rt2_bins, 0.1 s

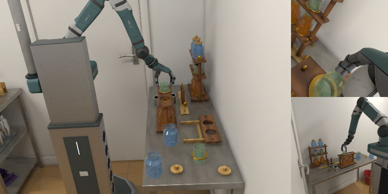R 138 -477 224, 1 1 -100, 11 -99 -1, 61, tips 15 7 125, 24 83 126, 6 82 125. Base. Camera -1315 -474 847, 90 7 -43, 4 -100 -9

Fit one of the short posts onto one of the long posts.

0 128 128 134 128 128 128 75 128 129 128 128 128 128 128 128 128 128 128 128
